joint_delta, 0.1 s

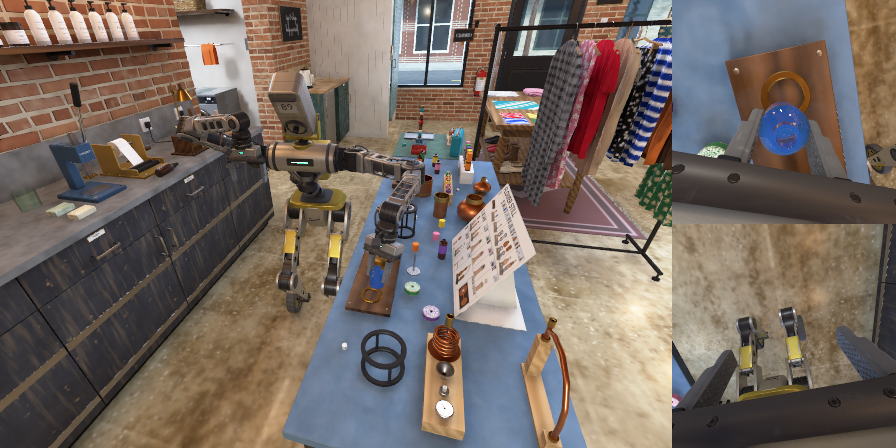R joints 134 41 -95 114 -50 98 -106, 315 -134 281, 0 0 -100, 0 -100 0, 110. L joints 96 58 -98 74 -82 72 -14, 558 376 81, 25 -14 -96, -49 -87 0, 46. Torso joints 300. Base. Camera 1357 442 751, -83 -20 -51, -21 98 -4

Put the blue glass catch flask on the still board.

L499491501491500500500490 B500500500
